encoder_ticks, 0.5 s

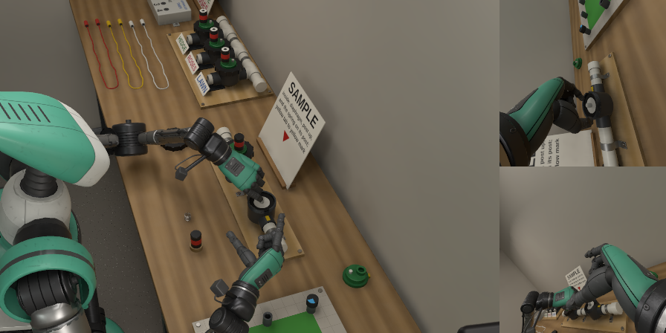R joints 26 35 14 118 -72 45 -150, 533 -198 264, 8 99 7, 94 -10 33, 71, tips 15 -12 123, 15 105 124, 6 43 75, -10 40 66, -21 39 60. L joints 74 27 -43 109 45 -85 -17, 599 46 111, 44 22 -87, -45 89 -1, 25, tips 15 -19 125, 15 -75 126, 7 -44 69, -10 -43 62, -22 -41 56. Torso joints 131. Base. Camera 230 -1069 1317, 22 69 -69, 96 -28 3
2348,2444,2206,3393,1234,2556,344,71,15,-12,123,15,105,124,6,43,75,-10,40,66,-21,39,60,2885,2352,1557,3291,2555,1084,1858,25,15,-19,125,15,-75,126,7,-44,69,-10,-43,62,-22,-41,56,131,0,0,2048

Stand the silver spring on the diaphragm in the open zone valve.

2347,2444,2206,3393,1234,2556,344,71,15,-12,123,16,106,124,6,44,75,-9,40,66,-21,38,60,2754,2505,1673,3484,2799,1106,1690,31,15,-15,124,15,-79,125,7,-43,74,-10,-41,65,-22,-41,58,131,0,0,2048
